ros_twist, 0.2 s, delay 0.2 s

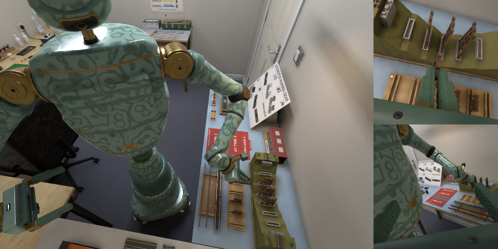R 322 -155 1258, -32 95 -7, 95 31 -5, 110. L 323 462 953, 28 64 -71, 92 -40 0, 5. Base. Camera 580 147 1726, -63 14 -76, 25 97 -3

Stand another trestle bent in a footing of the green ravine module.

right_twist: {linear: {x: 0.000, y: 0.000, z: 0.000}, angular: {x: 0.00, y: 0.00, z: 0.00}}
right_gripper: {position: 0.110}
left_twist: {linear: {x: 0.196, y: 0.071, z: 0.089}, angular: {x: 0.00, y: 0.00, z: 0.00}}
left_gripper: {position: 0.000}
cmd_vel: {linear: {x: 0.000, y: 0.000}, angular: {z: 0.00}}
